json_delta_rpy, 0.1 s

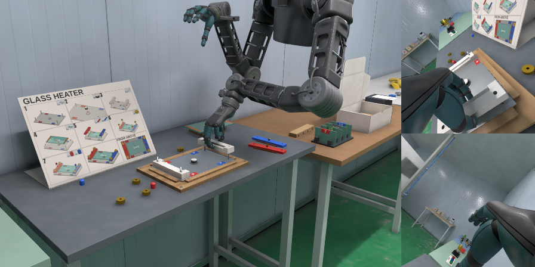R 419 41 449, 46 54 -70, 44 54 71, 96, tips 15 -12 123, 21 106 124, 4 106 125, -13 107 122. L 379 121 64, 0 2 -100, -87 -50 -1, 29, tips 15 -25 124, 23 -68 125, 6 -68 125, -10 -42 56. Base. Camera 746 1420 546, -22 -92 -31, -97 24 0

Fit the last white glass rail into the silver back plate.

{"left": {"position": {"x": 0.1, "y": -0.1, "z": -5.2}, "rotation": {"roll": -0.1, "pitch": -0.2, "yaw": 0.0}, "grip": 0.15}}
